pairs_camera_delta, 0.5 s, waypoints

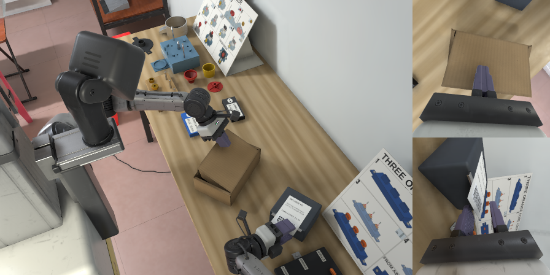R 235 271 1108, 85 -30 44, 6 -76 -65, 34. L 60 17 1264, 51 73 45, -51 68 -52, 0. Base. Camera 1116, -7 -64 -76

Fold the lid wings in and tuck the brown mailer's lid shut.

R: position x=+0 y=+0 z=+0 | L: position x=-5 y=+28 z=+30 rotation rx=-0.2 ry=+0.1 rz=+0.1 | base forward=+0 left=+0 turn_left=+0.0
